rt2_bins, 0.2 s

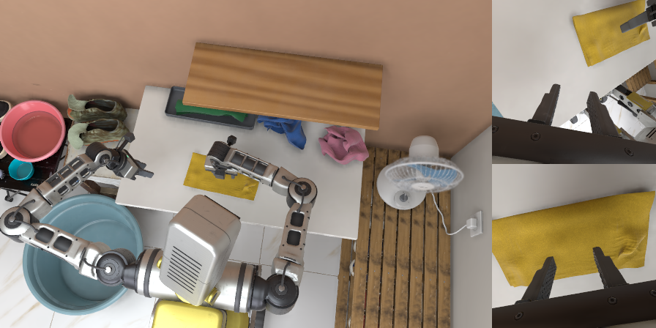R 445 17 831, 0 0 -100, -3 -100 0, 55. L 391 273 915, 13 -46 -88, -62 -73 29, 41. Base. Camera -19 -168 2320, 32 7 -94, 16 -99 -2

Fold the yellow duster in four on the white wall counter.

0 130 131 127 128 128 128 128 127 131 131 127 122 121 161 128 128 128
